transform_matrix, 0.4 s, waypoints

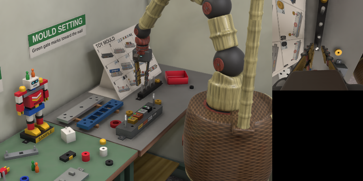R 442 -428 90, 0 0 -100, -98 20 0, 27. Base. Camera 149 1698 1017, 14 -90 -42, -99 -15 0
matrix: -0.200 -0.980 -0.004 0.442 -0.980 0.200 0.001 -0.428 -0.001 0.004 -1.000 0.090; gripper: 0.027
base: 0.000 0.000 0.000

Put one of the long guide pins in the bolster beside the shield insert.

matrix: -0.201 -0.980 -0.005 0.442 -0.980 0.201 0.001 -0.427 0.000 0.005 -1.000 0.076; gripper: 0.000
